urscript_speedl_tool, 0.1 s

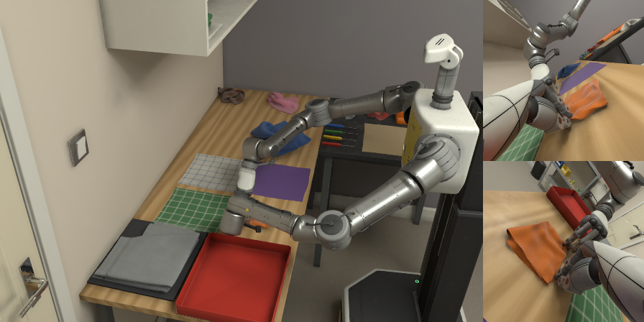R 9 1177 1569, -20 98 6, -15 3 -99, 0, tips 18 49 133, 27 54 136, 5 48 133, -11 51 132. L 15 1174 1461, 7 90 43, -13 43 -89, 0, tips 17 -44 135, 26 -58 137, 6 -56 136, -11 -52 132. Base. Camera 1195, 0 53 85, 100 0 0

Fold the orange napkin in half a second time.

speedl(in_tool([-0.018, -0.001, -0.029, 0.00, 0.00, 0.00]), a=5) # right
rq_move(255) # right
set_thumb([0.000, 0.000, 0.000]) # right
set_index([0.000, 0.000, 0.000]) # right
set_middle([0.000, 0.000, 0.000]) # right
set_ring([0.000, 0.000, 0.000]) # right
speedl(in_tool([0.000, 0.000, 0.000, 0.00, 0.00, 0.00]), a=5) # left
rq_move(255) # left
set_thumb([0.000, 0.000, 0.000]) # left
set_index([0.000, 0.000, 0.000]) # left
set_middle([0.000, 0.000, 0.000]) # left
set_ring([0.000, 0.000, 0.000]) # left
set_base([0.000, 0.000, 0.00])
